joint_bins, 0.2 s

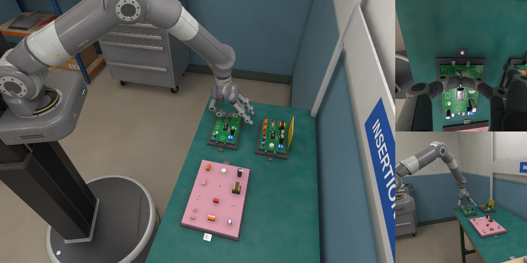R joints -1 57 18 85 -43 43 45, 703 131 40, 13 -5 -99, 93 -35 14, 0, tips 0 -12 158, 30 101 173, 0 9 160, -30 105 172. Torso joints 815. Camera 539 -675 811, 2 69 -73, 100 -8 -4

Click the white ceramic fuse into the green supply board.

131 129 133 129 121 129 130 1 128 129 128 128 126 129 128 125 126 128 127 129 128
